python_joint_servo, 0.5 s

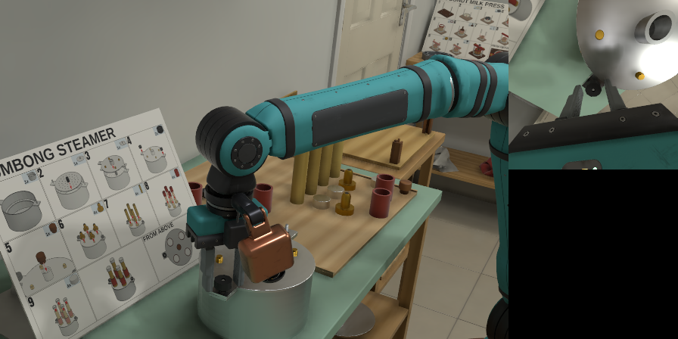R joints -59 16 82 0 82 -87, 453 653 942, 0 0 -100, -56 -83 0, 40. Camera -23 1442 1514, 45 -81 -39, -86 -51 7
arm.servo_j([-1.030, 0.280, 1.427, -0.001, 1.429, -1.520])
arm.gripper.move(0.040)

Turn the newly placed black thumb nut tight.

arm.servo_j([-1.030, 0.282, 1.425, 0.000, 1.434, -0.562])
arm.gripper.move(0.000)
